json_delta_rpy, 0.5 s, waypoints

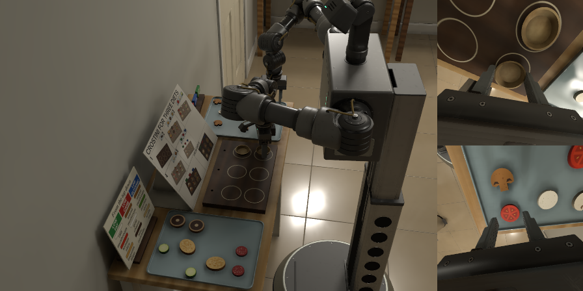R 309 -450 46, 0 0 -100, 100 0 0, 47. L 338 -104 53, 1 1 -100, 17 -98 -1, 56. Base. Camera 275 1379 1346, 12 -75 -65, -99 -12 -5

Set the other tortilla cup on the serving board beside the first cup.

{"right": {"position": {"x": 0.3, "y": 1.1, "z": 0.7}}, "left": {"position": {"x": -0.1, "y": -5.9, "z": -16.2}, "rotation": {"roll": -0.4, "pitch": -0.1, "yaw": 0.0}}}
